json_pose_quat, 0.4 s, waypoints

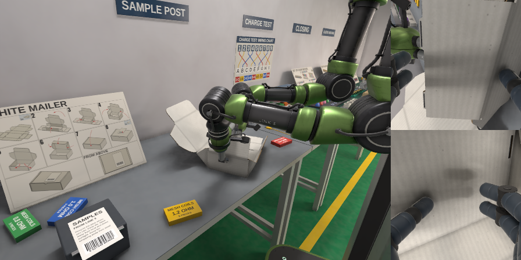R 422 -22 33, 0 44 -90, -2 90 44, 51, tips 0 -34 145, 12 34 147, -12 34 147. L 415 82 115, 1 -85 -53, -1 53 -85, 99, tips 0 59 146, 12 -57 146, -12 -57 147. Base. Camera 223 739 432, 41 -83 -37, -89 -45 0
{"right": {"position": [0.422, -0.022, 0.033], "rotation": [0.001, -0.011, 0.974, 0.226], "gripper": 0.051, "thumb": [0.000, -0.034, 0.145], "index": [0.012, 0.034, 0.147], "middle": [-0.012, 0.034, 0.147]}, "left": {"position": [0.415, 0.082, 0.115], "rotation": [0.002, -0.005, 0.875, -0.484], "gripper": 0.099, "thumb": [0.000, 0.059, 0.146], "index": [0.012, -0.057, 0.146], "middle": [-0.012, -0.057, 0.147]}, "base": [0.000, 0.000, 0.000]}

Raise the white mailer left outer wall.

{"right": {"position": [0.420, -0.017, 0.022], "rotation": [-0.002, -0.012, 0.971, 0.239], "gripper": 0.096, "thumb": [0.000, -0.072, 0.142], "index": [0.012, 0.041, 0.147], "middle": [-0.012, 0.041, 0.147]}, "left": {"position": [0.416, 0.117, 0.108], "rotation": [0.001, -0.005, 0.874, -0.486], "gripper": 0.087, "index": [0.012, -0.044, 0.146], "middle": [-0.012, -0.044, 0.147]}}
